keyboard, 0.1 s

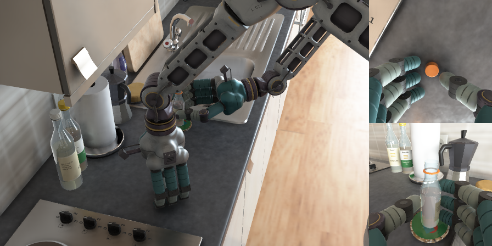R -43 958 1365, -96 13 -23, -23 0 97, 34, tips 0 -32 231, 37 28 234, 0 30 234, -37 29 234. L -88 1000 1006, 0 100 0, -33 0 94, 39, tips 0 34 231, 37 -33 234, 0 -33 234, -37 -25 234. Camera 1028, -2 60 80, 100 3 0

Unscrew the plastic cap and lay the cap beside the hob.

R> x15 L> z2 thumb 0 -2 -1 middle 0 0 -1 ring 0 -1 0
